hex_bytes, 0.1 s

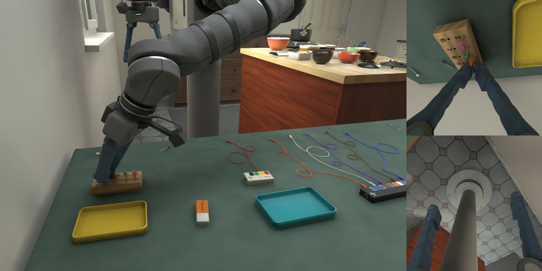R -194 125 960, 0 100 0, -96 0 27, 124. L -200 293 492, -48 87 12, -23 0 -97, 6. Camera 336, 0 39 92, 100 -1 0

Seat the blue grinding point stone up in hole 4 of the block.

800800800800800800000800800800800800800DCE
